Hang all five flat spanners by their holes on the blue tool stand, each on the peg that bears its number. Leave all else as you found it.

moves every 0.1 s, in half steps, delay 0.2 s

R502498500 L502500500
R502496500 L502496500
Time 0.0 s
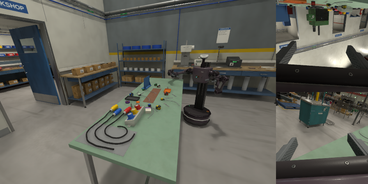C520 R668620751538507408414467462110e698636867 L756620665403507476524492403110e834680710

R502488502e500488500 L504488502e500488500
R504476502e500476500 L504476502e498478502
R504466502e500464500 L504466502e498466504
R502458500e498456500 L502458500e500460500
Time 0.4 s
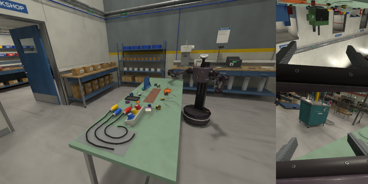C520 R668617751538507408414467462110e698634867 L756617665403507476524492403110e834677710

R502450500e496452498 L502450500e501454492
R504444500e496452498 L502446500e502452484
R504448502e498456498 L502450500e501456490
R502456502e498458500 L504456500e500458498
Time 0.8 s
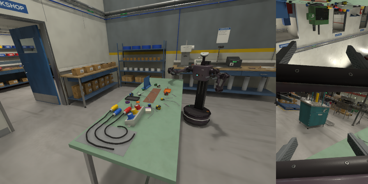C520 R668606751538507408414467462110e698624867 L756607665403507476524492403110e835668708

R502458502e498456500 L504458502e498460502
R502458500e498456500 L502458502e498460502
R504456500e498456498 L502456500e500458500
R504454500e498456500 L504456500e500458500
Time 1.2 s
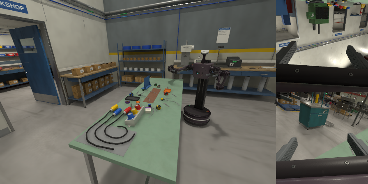C520 R667596751538507408414467462110e698615867 L756596665403507476524492403110e834658708

R504458502e500458500 L504460502e498460504
R502460502e500456500 L502460502e498460504
R502458502e498456500 L502458500e498458502
R502456500e498454500 L504456500e500458498
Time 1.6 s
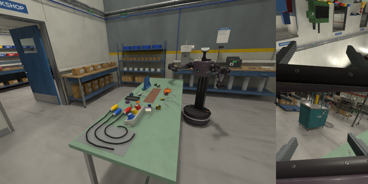C520 R668588751538507408414467462110e698606867 L756588665403507476524492403110e834649708

R504458500e498456500 L504458500e500460500
R504456502e498456500 L504456500e500458498
R504454502e498456498 L502456502e500458498
R502456502e498456498 L502458502e498458500
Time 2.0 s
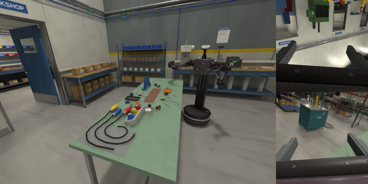C520 R668579751538507408414467462110e698596867 L756579665403507476524492403110e835640708

R502460500e498458500 L504462500e498460504
R502466500e500460500 L504468500e497464512
R504478502e502466502 L502476502e496472515
R504488502 L502488502e497486508
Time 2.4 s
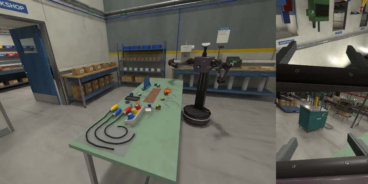C520 R667569751538507408414467462110e698587867 L756570665403507476523492403110e834631709

hold
L504498500
hold
hold
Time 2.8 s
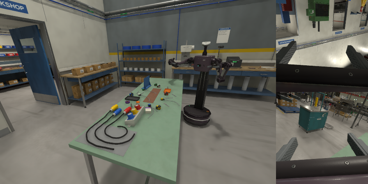C520 R667569751538507408414467462110e698585867 L756569665403507476524492403110e834629710

R504498502
B501501499
B504504498
B508508496
B512512494
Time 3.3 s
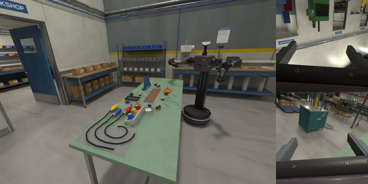C520 R668569751538507408413467462110e699585866 L756569665403507476523492403110e834629709

B516515492
B519519490
B522522488
B526525487
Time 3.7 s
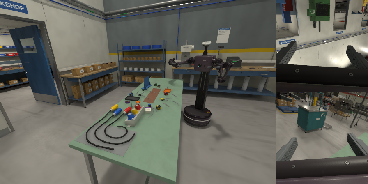C520 R666569744535507407413467465110e700585859 L752569656403507478521492403110e832629699

B529528485
B533532483
B536535482
B538537481
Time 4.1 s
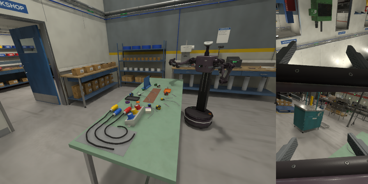C520 R664569733531507405411467469110e703585846 L746569641402507483516492402110e827629680

B540539479
B543541478
B545543477
B548545476
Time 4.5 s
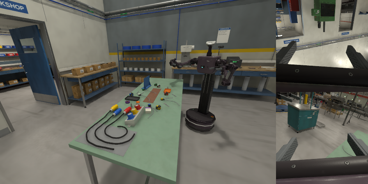C520 R660569719526507404409467474110e705585828 L737569622401507488511492401110e819629654

B550547475
B550548474
B551549473
B553550473
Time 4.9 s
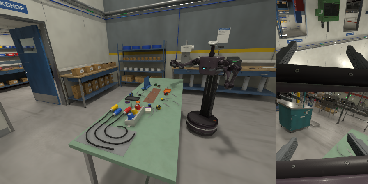C520 R654569700518507402408467480110e707585805 L723569598400507496504492400110e807629623

B554551473
B554551473
B553551473
B553551473
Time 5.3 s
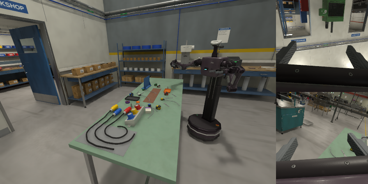C520 R645569680510507401406467488110e707585780 L706569573400507504495492400110e791629591

B553550473
B552549473
B551549474
B550547475
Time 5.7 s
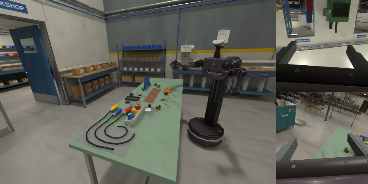C520 R635569661502507400406467496110e705585756 L687569549401507512487492401110e773629560

B548545476
B546544476
B544542477
B541540479
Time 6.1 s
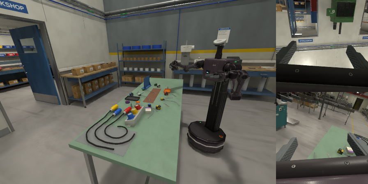C520 R624569644494507400406467503110e701585733 L666569528402507520480492402110e755629533

B539538480
B536535481
B534532483
L502498502 B530529485
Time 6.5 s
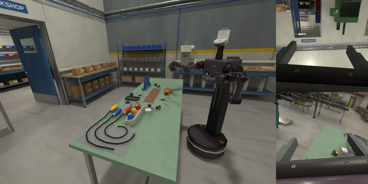C520 R614569630488507401406467509110e697585715 L649569512404507526473492404110e738629512

B527527486
B524524487
B520520489
B516516492
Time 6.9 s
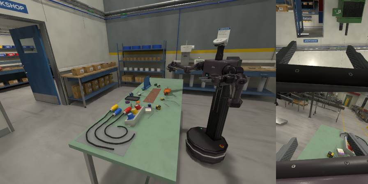C520 R606569621483507402407467514110e693585703 L635569502405507531469492405110e725629498

B513513494
B510509495
B506505496
hold
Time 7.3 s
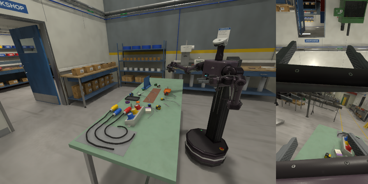C520 R602569616481507402407467516110e691585697 L628569496406507533467492406110e718629491

hold
hold
hold
hold
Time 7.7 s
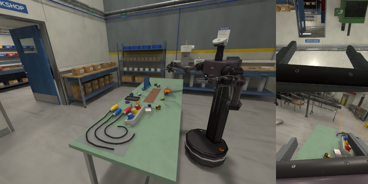C520 R601569616480507402407467516110e691585696 L627569496406507533466492406110e718629490

L498502500500500500460
L487510512500500500460e512500499
L471520526498502496460e523498489
L444540537491508491500e527480451
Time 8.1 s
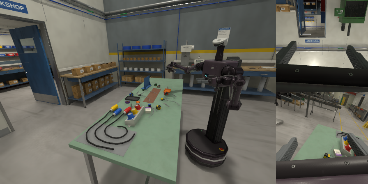C520 R601569616480507402407467516110e691585696 L626570496406507533466492406110e719629490

L420558541486514483460e505462421
L414576544481520476460
L419584552477524472500e438450431
L433590564477526472500e433448439
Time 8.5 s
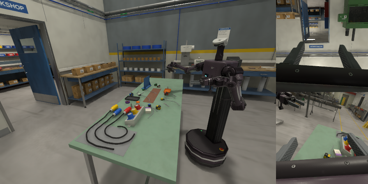C520 R601569616480507402407467516110e691585696 L612580505410519540458488410060e718623477

L450592572477528472500e426458466
L465590583477530472500e421458479
L474588592477530472500e418458489
L480590593479530474500e415456498
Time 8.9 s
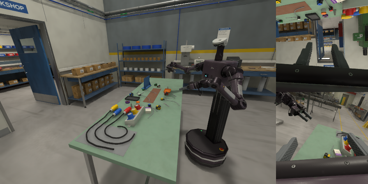C520 R601569616480507402407467516110e691585696 L598600520426544551438485423042e703613468

L483588595481532474500e410454508
L482588591481532474500e402448521
L480590587481532474500e400452542
L474592575483530476500e404452555
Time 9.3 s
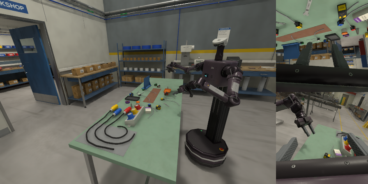C520 R601569616480507402407467516110e691585696 L592622543454568557417490445042e684604470

L469592562487528477500
L470582540492520485500
L480568522495510493500
L491548507
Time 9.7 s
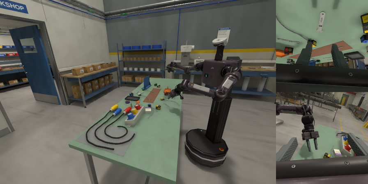C520 R601569617480507402407467516110e691585696 L585643557477579557407500463042e666596483

L498532500
L500514500
L502504500
hold
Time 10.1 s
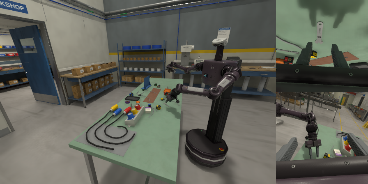C520 R601569616480507402407467516110e691585696 L583651558479580556407500464042e665597487

hold
hold
hold
L504496498
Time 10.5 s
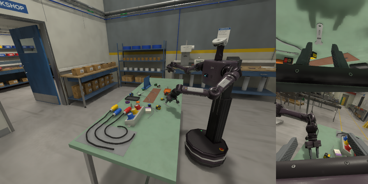C520 R601569616480507402407467516110e691585696 L583651558479580556407500464042e665597487

L506496497
hold
L504498498
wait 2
L505510509500500500486
L506522519
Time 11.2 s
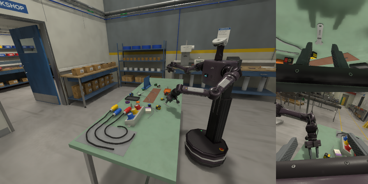C520 R601569616480507402407467516110e691585696 L584650558479580556407500464042e665597486

L504532522
L500536518
L499532512
L503526506
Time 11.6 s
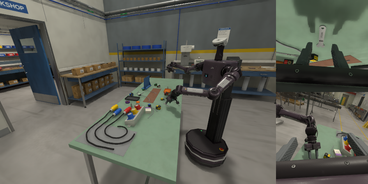C520 R601569616480507402407467516110e691585696 L584656561479580556407500464038e665599490

L502518502502500502500
L504512500
L502506498
hold
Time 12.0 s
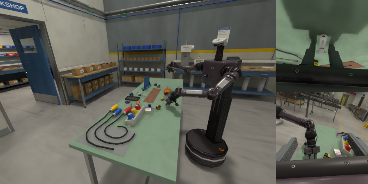C520 R601569616480507402407467516110e691585696 L584662563478579557407500464028e665600491

hold
L502502500498500500472
hold
hold
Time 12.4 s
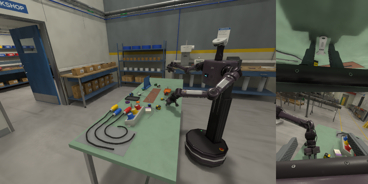C520 R601569616480507402407467516110e691585696 L584662563478579557407500464028e665600491

hold
hold
hold
hold
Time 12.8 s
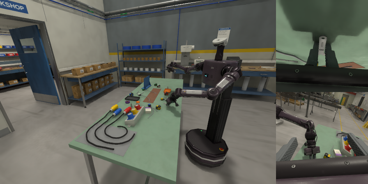C520 R601569616480507402407467516110e691585696 L584662563479580556407500464013e665600491

hold
R508520497502502498460 L504488498
R511544495505506491460 L504474498
R515566492515516476460 L504452496
R519586492526528463500 L509436489502498498500
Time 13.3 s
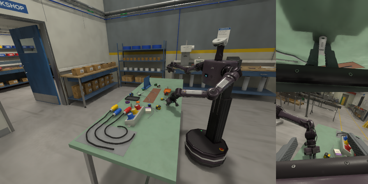C520 R601572616479508403407468517110e693587696 L584661563478580556407500464013e665600490

R519596492531538454500 L517418472503486492500
R517596494531544452460 L527406453504468483500
R514596496529548452462 L533414436505444473500e519474439
R514596500527552455500 L536432427508426465500e521452423
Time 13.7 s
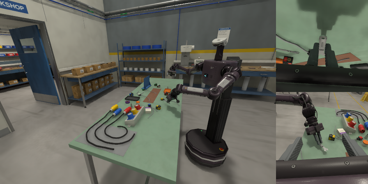C520 R604591615464534413407491535073e700591694 L586645559477580555410504457013e667597483

R514596502526556461500 L538448425514416460500e529444420
R513594505524558463500 L541456423516412462500e536448427
R511586505523558469500 L540466427516418466500e539454437
R511578505519554476500 L536474431515424472500e538464449
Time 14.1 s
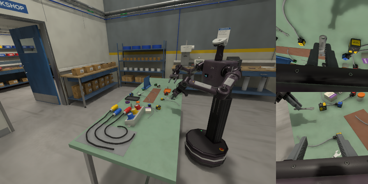C520 R607613615450563440428509569050e701589696 L593632543469583546451528417013e674586466

R510564503516546482500 L530480442514436478500e536472460
R507546507511536489500e437434509 L523488459510454485500e525482475
R505534511507528493500e459488495 L516490468509466489500
R507530509507524493500e466540484 L517490472509470491500
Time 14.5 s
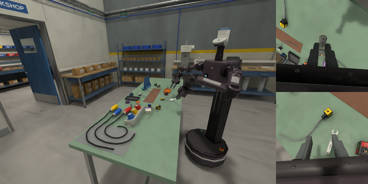C520 R608630616445578472463507593042e688574699 L601626529463585537508542410013e682580457

R509530507507522493500 L517490472507470491500
R508532501507522493500 L517492472507468491500e516480484
R506544501507524495500e472572463 L523490457513454488500e531474474
R506558501508524497500e478560462 L535484434520430484500
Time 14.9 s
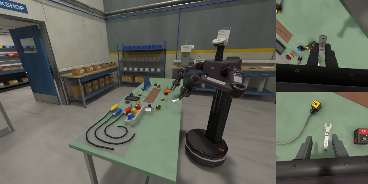C520 R609637617445582486481504598042e682585694 L604624523460586532532546417013e686578453

R508560501508518497500e491548473 L545484416526414483500
R506544499504510498500 L547486414528408485500
R504526502 L547486414531408488500
L545488416531408490500
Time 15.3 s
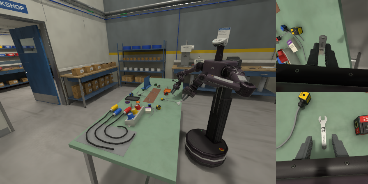C520 R610648617446584497494500600042e680595689 L611622508455586524572551453013e701574446

L545490416533410492500
L545492416536410496500
L545492414536410500500
L547492414536410502500
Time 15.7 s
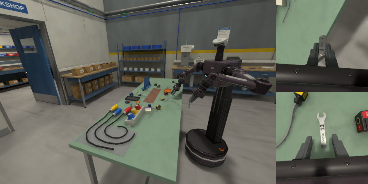C520 R610650618446584497494500600042e680594689 L622619487447585509582548532013e720566441

L547494414539412506500
L547494414539414510500
L548494412538422512500
L552494407531434510500
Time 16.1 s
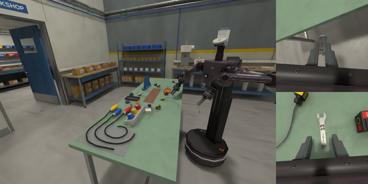C520 R610650618446584497494500600042e680594689 L632618468442582496539532586013e741551443

L547494418521454510500
L535496440511478505500
L520498465504492502500e521494512
hold
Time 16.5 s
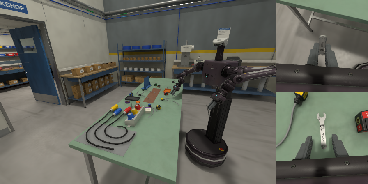C520 R610650618446584497494500600042e680595689 L641617452440579489505518598013e754540451

L502500500
hold
hold
hold
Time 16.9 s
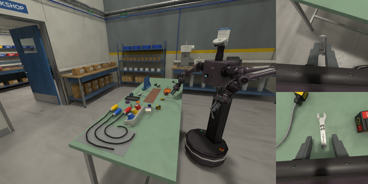C520 R610650617446584497494500600042e680595689 L642618449440579488503517599013e756540451

hold
R504500502 L503498506
hold
hold
R502498502
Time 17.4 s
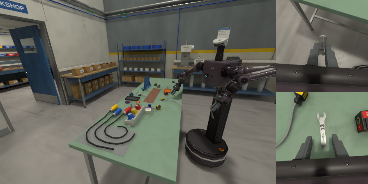C520 R610650618446584497495500600042e680595689 L642618450440579488503517599013e756540451

hold
R500500502500500502486
R494512503
R490526503
R488536501
R488540501498498500500
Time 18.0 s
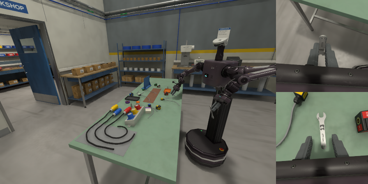C520 R609652618445584497495499600042e681594690 L642618450440579488503517599013e756540451

R490534501
R494524503
R500516502
R500512502
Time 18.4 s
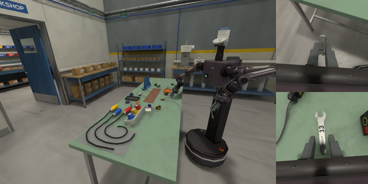C520 R607660618445584497494500600028e682595690 L642618450440579488503517599013e756540451

R502508502
hold
R502502502500500500472
hold
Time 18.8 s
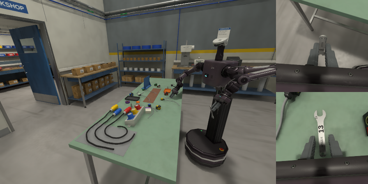C520 R606662618445583496494500600028e683594690 L642618450440579488503517599013e756540451

L500498502
hold
hold
hold
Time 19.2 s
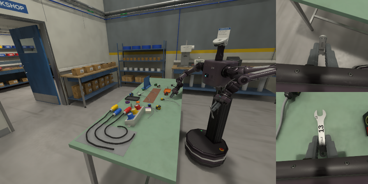C520 R606662618445583497494500600013e683594690 L642618450440579488503517599013e755540451

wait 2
R502486502
R502466500
R498438498 L502498502
R495420494500498500500
